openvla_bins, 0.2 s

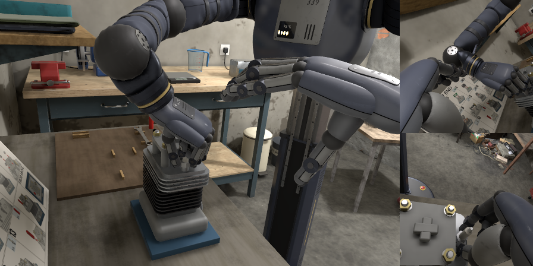R -26 50 543, -13 81 58, 99 10 8, 5, tips 14 32 124, 18 62 126, 7 44 66, -9 39 59, -22 39 53. L 82 -1 345, -57 53 63, 55 81 -19, 96, tips 15 12 123, 21 -106 124, 4 -107 125, -13 -107 121, -28 -103 103. Base. Camera 1286, 7 -93 -36

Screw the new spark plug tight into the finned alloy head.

128 128 128 128 128 128 28 128 125 127 127 130 127 128 128 129 128 128 130 129 128 130 128 128 128 128 128 128 255 128 128 128 128 128 128 128 128 128 128 128 128 128 128 128 128 128 128
